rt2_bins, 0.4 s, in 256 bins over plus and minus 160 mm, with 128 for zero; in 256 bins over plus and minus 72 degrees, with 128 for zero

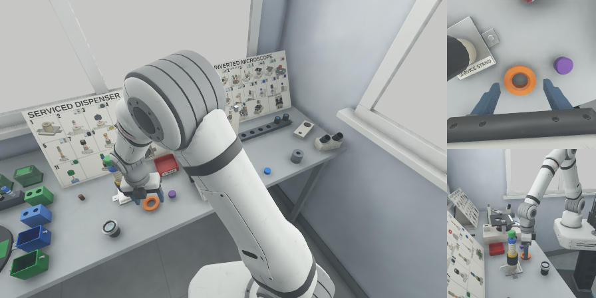R 398 355 889, 0 -1 -100, 0 -100 1, 72. Base. Camera 4 141 1525, 69 -8 -72, -11 -99 0

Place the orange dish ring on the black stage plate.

0 128 128 126 128 128 129 89 128 128 128
